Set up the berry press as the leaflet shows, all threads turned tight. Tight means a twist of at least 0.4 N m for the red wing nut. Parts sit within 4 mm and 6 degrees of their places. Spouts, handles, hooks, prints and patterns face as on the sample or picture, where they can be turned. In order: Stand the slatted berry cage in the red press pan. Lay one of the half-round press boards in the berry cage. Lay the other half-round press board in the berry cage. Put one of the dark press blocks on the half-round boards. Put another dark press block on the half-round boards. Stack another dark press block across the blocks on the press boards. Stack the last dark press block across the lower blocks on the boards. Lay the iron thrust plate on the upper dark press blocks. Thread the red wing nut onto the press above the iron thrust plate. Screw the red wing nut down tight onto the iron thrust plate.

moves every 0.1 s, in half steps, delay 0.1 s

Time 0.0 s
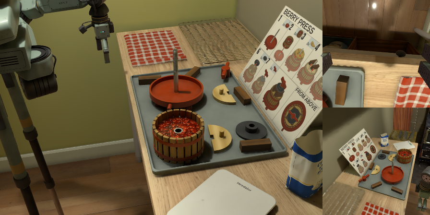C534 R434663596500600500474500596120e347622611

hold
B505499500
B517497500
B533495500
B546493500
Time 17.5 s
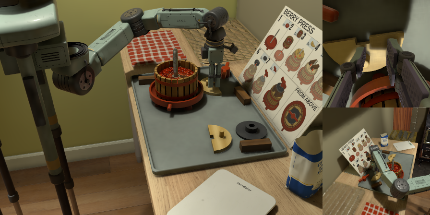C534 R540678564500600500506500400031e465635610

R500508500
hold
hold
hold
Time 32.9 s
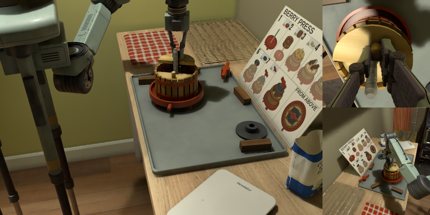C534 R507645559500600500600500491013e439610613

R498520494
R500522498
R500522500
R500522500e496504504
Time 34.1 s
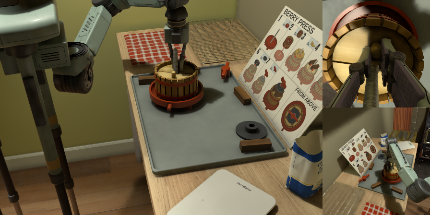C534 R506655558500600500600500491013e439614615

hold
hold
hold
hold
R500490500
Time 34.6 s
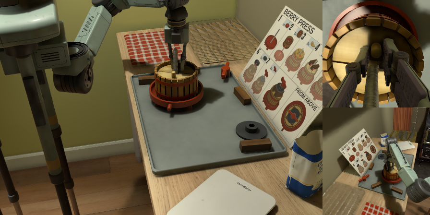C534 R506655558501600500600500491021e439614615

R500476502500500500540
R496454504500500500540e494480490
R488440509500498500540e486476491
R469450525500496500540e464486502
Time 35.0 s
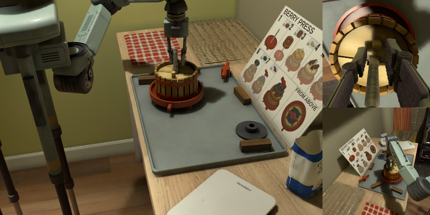C534 R505646559501600500600499492036e438611614

R450470544500496500540e441504517
R433500561500496500540e421524530
R425526565500494502540e414542536
R427548565500494502540e411554534
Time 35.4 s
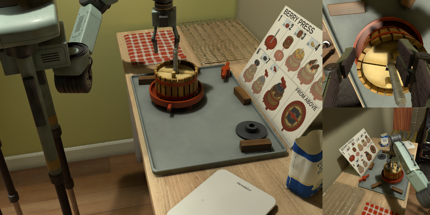C534 R492645570501600500600499496071e422615619

R435566559500494502538e415560530
R448582544500494502500e419542516
R461592534500494502500e424526503
R475590521500494502500e446526502
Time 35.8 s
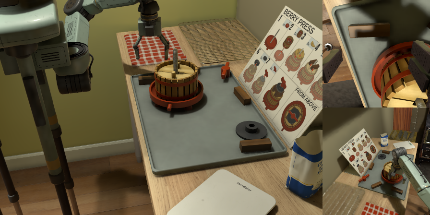C534 R481659580500600500600500500102e408624623

R488576511500494500500e472532507
R496556504e488524507
R498532500500498500500
R498514500
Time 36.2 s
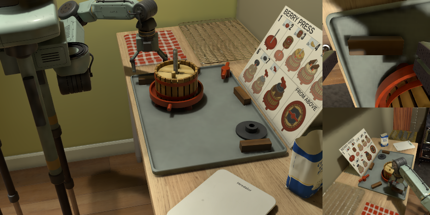C534 R479674582500600500600500503109e400630624

R500504500
hold
hold
R500514500
R500526500
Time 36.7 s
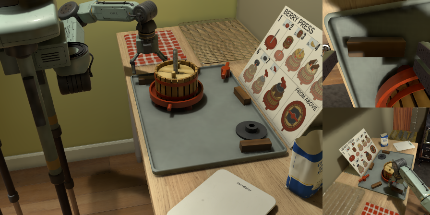C534 R478675582500600500600500503109e400630624

R500532500
R500526500500500500472
R500518500
R500508500
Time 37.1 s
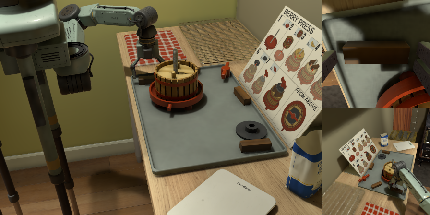C534 R478681582500600500600500503107e400634625

hold
hold
hold
hold
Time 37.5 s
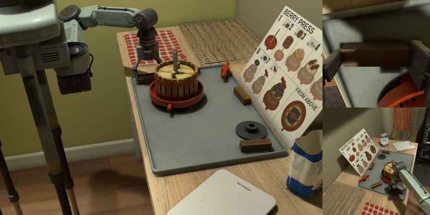C534 R479682582500600500600500503092e400634625

hold
R500488500
R500474500e500480494
R500450498500494500500
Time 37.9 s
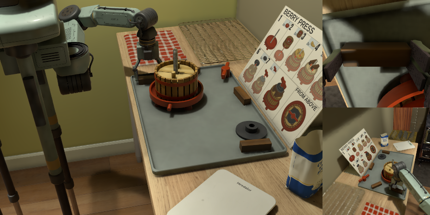C534 R478681582500600500600500503092e400634625

R502426496500484500500
R508406490500462500500e507432478
R513398479500442500500e513416469
R522398461500430500500e543436478
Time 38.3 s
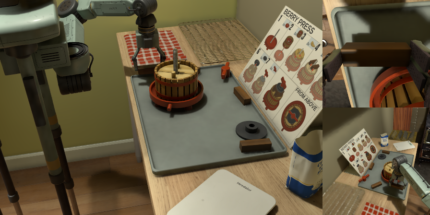C534 R480663581500600500597500524092e401619620

R532412445500426500500e580468492
R543434428498424502500e604478493
R550454416498424500500e605472483
R546476418500424500500e591472476
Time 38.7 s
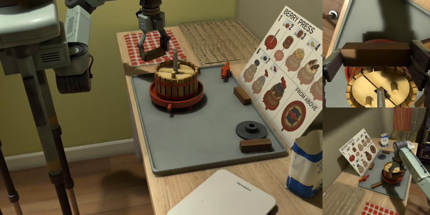C534 R487646567500600500570500572092e421612618

R541490428500426500500e583488480
R530498449498440498500e564502489
R519502469498460498500e534498492
R507502486498478500500
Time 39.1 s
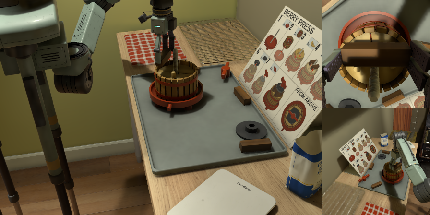C534 R495644554500600500529500596092e434609614

R502500496
hold
hold
R502508500
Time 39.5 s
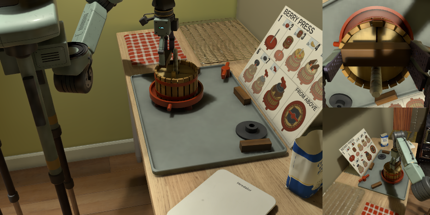C534 R495644553500600500523500597092e434609614

R502518500500502498500
R504528498
R506532498500502498500
R504530500
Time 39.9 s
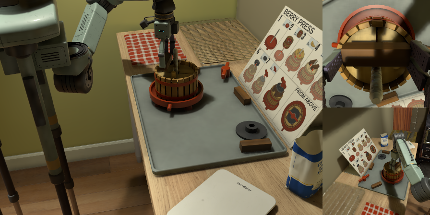C534 R496648552500600500524500597092e435611615

R502526500
R500518500
R500512500
R500508500
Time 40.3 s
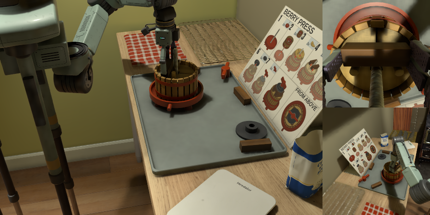C534 R497653552501600500524500597092e435613616

hold
hold
R500500500500500500510
R500500500500500500508
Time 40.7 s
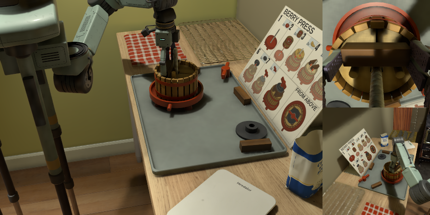C534 R497654552501600500524500597092e435613616

hold
hold
hold
hold
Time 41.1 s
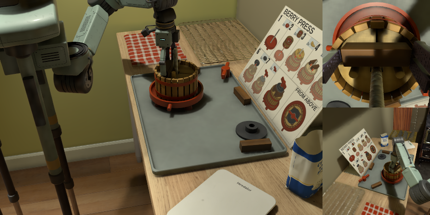C534 R497654552501600500524500597100e435614616

R500488500e496490494
R498478500500500500509
R490476502
R484480511500502500500
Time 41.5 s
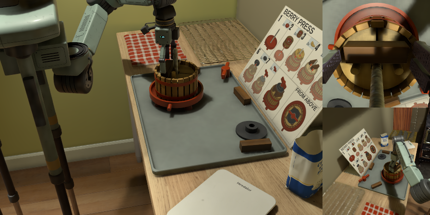C534 R496650553501600500524500597105e434612615

R481482531500506500500
R486482551500510500500
R517484569500512502500e487520515
R550488582500512502500e506518508
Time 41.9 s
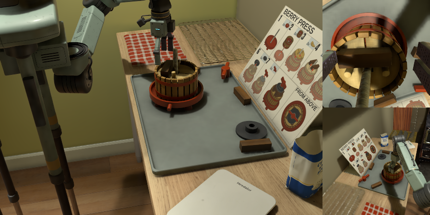C534 R495646563501600499531500595109e430616619

R572496585502512500500e526522505
R580504583502514500500e538522500
R582524578502514500500e540524500
R579546573502514500500e530516499
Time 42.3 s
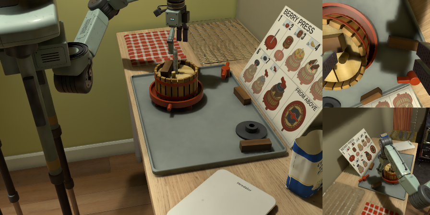C534 R509646579500600499539501592109e434619619

R565572559502514498500e516514501
R548592546502512498500e510530510
R529594527502512498500e507542514
R517588513502512498500
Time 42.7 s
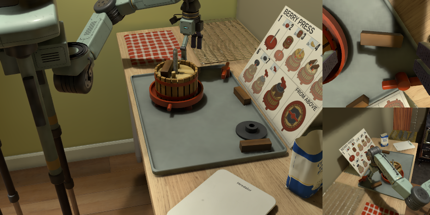C534 R521665591499600499549501587109e439627621

R506564504502510498500
R502538500
R500516498500502500500
hold
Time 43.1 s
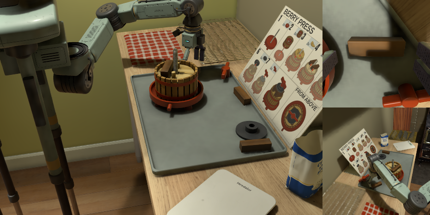C534 R522675591500600500553500585109e439632622

hold
R500514500
R502528500
R502532500
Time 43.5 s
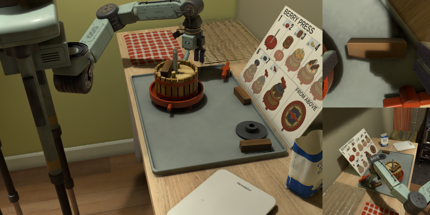C534 R522677591500600500553500585109e439633623

R500528500500500500471e494510504
R500518500
R500508500
R500502500
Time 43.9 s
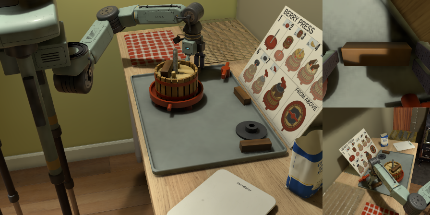C534 R522682591500600500553500585103e439636623

hold
hold
hold
hold
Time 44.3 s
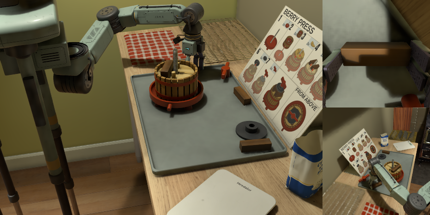C534 R522682591500600500553500585092e439636623

R500488500
R500474500
R500450498
R500426496500498500500e503460488
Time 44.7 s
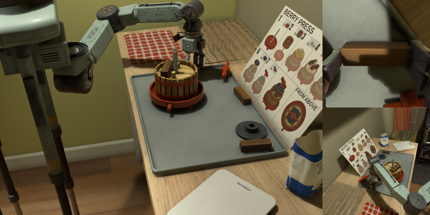C534 R522678591500600500553500585092e439635623

R499404486500492500500e507446482
R499396474500488500500e511442477
R496400454500486500500e517440471
R495412436500486500500e521442467
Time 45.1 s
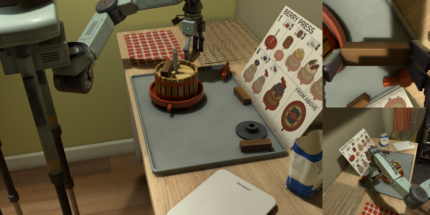C534 R522655586500600500546500589092e442621618

R494430414500486500500e524448465
R494450400500484500500e528456465
R491470394500484500500e529462467
R487482392498484500500
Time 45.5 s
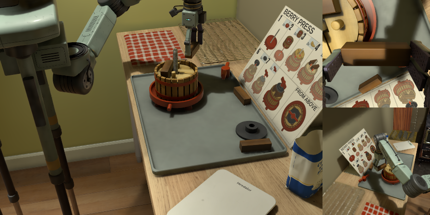C534 R520643565500600501535499594092e447611610

R478494403498484500500e533492479
R470502421498486500500e526506489
R472508457498490500500
R477510485498494502500
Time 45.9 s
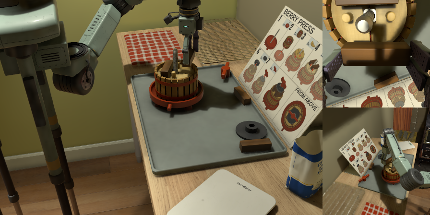C534 R516643549501600500526499596092e452610607

R488506499500496502500
R496504500500498500500
hold
hold
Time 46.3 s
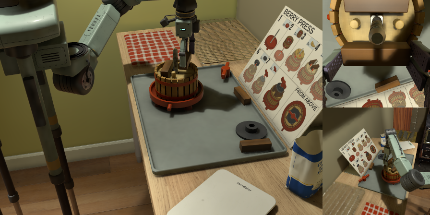C534 R513644548500600500524500597092e451610608

R498508500
R496518500
R496528502498502502500
R496532502
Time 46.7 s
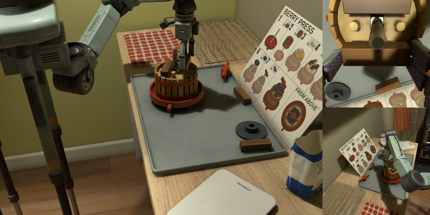C534 R513647548500600500524500597092e451611608

R496530502
R498524500
R500518500
R500514502
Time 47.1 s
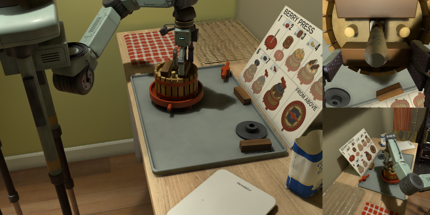C534 R512653548499600499525501597092e451614611

R500508502
R500502500
hold
hold
R500502500498500500510
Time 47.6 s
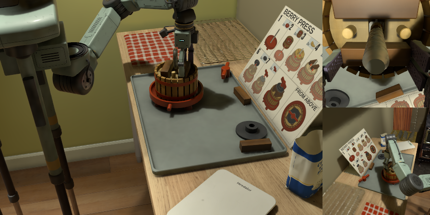C534 R512654549500600500525500597092e451615611

R500502500498500500508
hold
R500498500500500500500
hold
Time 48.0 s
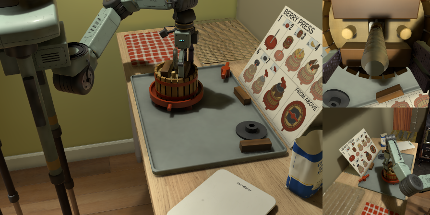C534 R512654549500600499525501597100e451616611

R500500500
hold
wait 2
R500488500e496488496
R502476500500500500509
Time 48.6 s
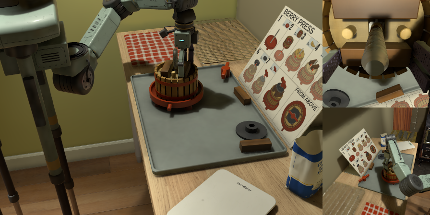C534 R512654549500600499525501597100e451615611

R510462500500498500500
R524460499500494500500
R550480498500488500500
R576510497502482500500e547492468
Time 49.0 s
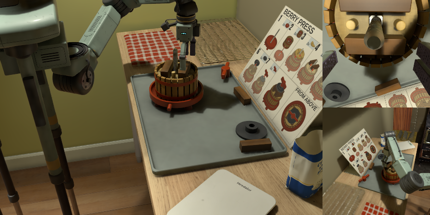C534 R516646549500600499522501598109e454611607

R594536496502476500500e559508467
R600552498500474500500e573540473
R598560498500476498500e573550473
R598566496500476498500e567542467
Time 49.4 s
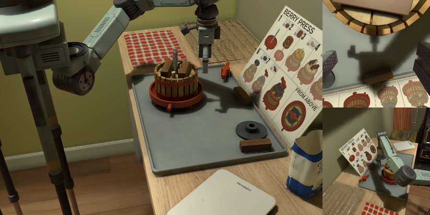C534 R533652548499600499507501600109e465614602

R596566494502476498500e560534461
R594566496502474498500e556534459
R584562496502476496500e548530462
R568550497502478496500e539526466
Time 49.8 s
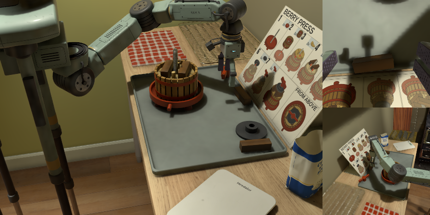C534 R556668547499600500486500599109e481624591

R548534498500482498500e527518473
R530522499500488498500
R514512499
hold
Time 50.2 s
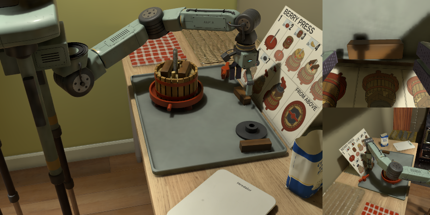C534 R565675547499600500475500597109e486627587

hold
R502514500
R502528500
R500532502500498500500
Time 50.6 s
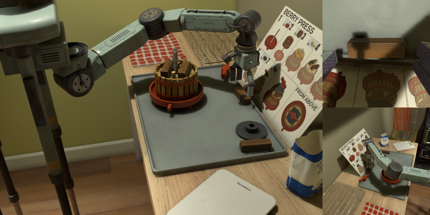C534 R565676547500600500475500597109e486628587

R500526502500498500471
R500518500
hold
R500502500
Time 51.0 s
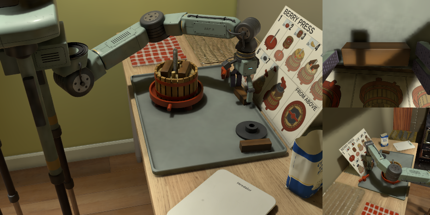C534 R565682547500600500474500597104e486631588

hold
hold
hold
hold
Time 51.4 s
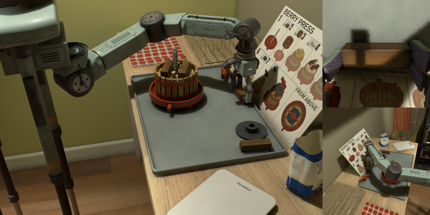C534 R565682547500600500474500597092e486631588

R500490500
R500474500
R498450500500498500500
R494428500500494500500e493460488
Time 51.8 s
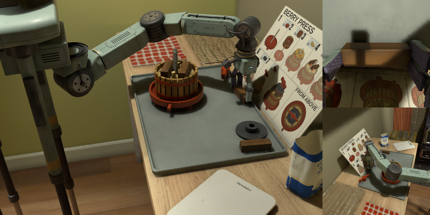C534 R565678547500600500474500597092e486629588

R482408503500482500500e484448493
R464402508500470500500e474446501
R444406512500462500500e457446518
R427418515500456500500e445448530
